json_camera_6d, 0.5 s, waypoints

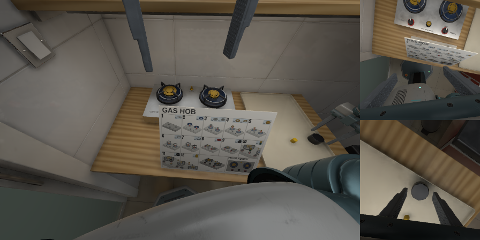R 714 77 600, 0 60 80, 33 75 -57, 70. L 18 -105 191, 1 60 80, 96 -22 16, 128. Base. Camera 586, 0 -60 -80
{"right": {"position": [0.714, 0.077, 0.600], "rotation": [0.944, -0.265, 0.196, 0.330, 0.752, -0.570], "gripper": 0.070}, "left": {"position": [0.018, -0.105, 0.191], "rotation": [-0.273, -0.767, 0.580, 0.962, -0.223, 0.157], "gripper": 0.128}, "base": [0.000, 0.000, 0.000]}

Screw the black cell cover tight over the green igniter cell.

{"right": {"position": [0.714, 0.097, 0.628], "rotation": [0.944, -0.265, 0.196, 0.330, 0.752, -0.570], "gripper": 0.070}, "left": {"position": [0.018, -0.105, 0.191], "rotation": [-0.273, -0.769, 0.578, 0.962, -0.220, 0.162], "gripper": 0.128}, "base": [0.000, 0.000, 0.000]}
